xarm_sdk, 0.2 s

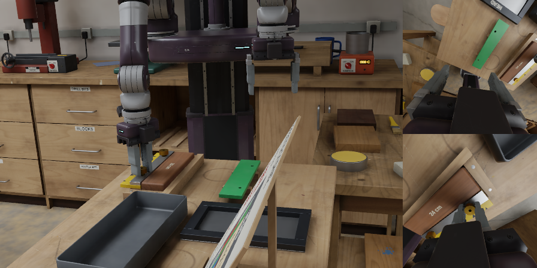R 493 -208 58, 0 0 -100, 70 -72 0, 25. L 454 122 238, 0 0 -100, 0 -100 0, 94. Base. Camera 1640 -26 478, -96 -3 -28, -1 100 -5
right.set_servo_cartesian([492.8, -208.0, 57.8, -179.8, 0.2, 44.3])
right.set_gripper_position(223)
left.set_servo_cartesian([454.3, 122.4, 237.5, -180.0, 0.1, 0.0])
left.set_gripper_position(850)
base.move(0.0, 0.0, 0.0)

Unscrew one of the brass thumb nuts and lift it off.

right.set_servo_cartesian([492.5, -207.8, 57.7, -179.7, 0.2, 73.0])
right.set_gripper_position(142)
left.set_servo_cartesian([454.2, 122.6, 237.6, -180.0, 0.1, 0.0])
base.move(-0.1, 0.0, 0.0)
